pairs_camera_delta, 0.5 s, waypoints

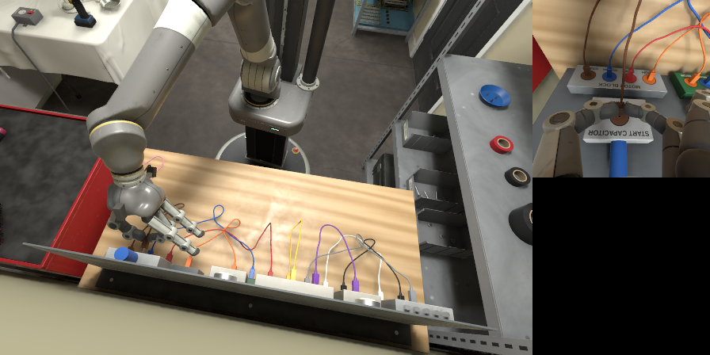R -288 150 639, -5 83 56, 99 10 -5, 6, tips 0 -16 157, 30 120 161, 0 13 159, -30 126 155. Base. Camera 1666, 3 -46 -89

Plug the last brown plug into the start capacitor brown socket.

position x=-2 y=+13 z=-6 rotation rx=-0.1 ry=+0.0 rz=+0.0 grip=-6 thumb thumb_x=+0 thumb_y=+19 thumb_z=-13 index index_x=+0 index_y=+4 index_z=-4 middle middle_x=+0 middle_y=-31 middle_z=-23 ring ring_x=+0 ring_y=+0 ring_z=+0 | base forward=+0 left=+0 turn_left=+0.0
